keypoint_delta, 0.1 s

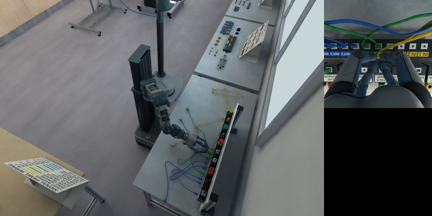R 301 1282 578, 86 29 -43, 50 -67 54, 11, tips 0 -18 157, 20 0 157, 0 12 154, -13 0 155. Base. Camera 1385, -1 81 59, 100 1 0

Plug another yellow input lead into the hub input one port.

R506507497505493506494508494t500503499i493501497m500500501r500500500
